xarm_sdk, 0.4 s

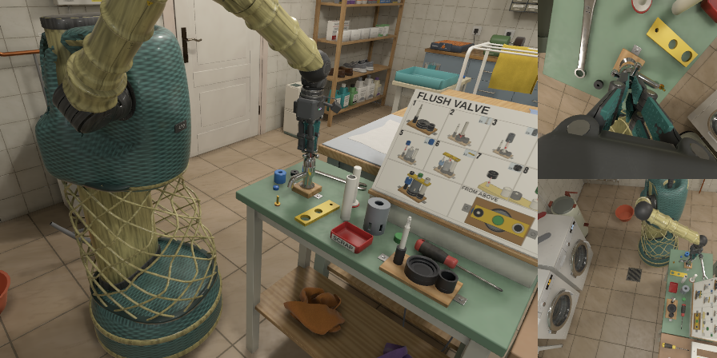R 605 72 158, 0 -1 -100, -15 -99 1, 8. Camera 880 -894 587, -33 81 -48, 92 40 3
arm.set_servo_cartesian([605.3, 71.5, 158.3, 179.7, -0.3, -8.8])
arm.set_gripper_position(59)

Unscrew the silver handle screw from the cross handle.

arm.set_servo_cartesian([608.4, 61.7, 157.3, 180.0, 0.0, 42.5])
arm.set_gripper_position(43)
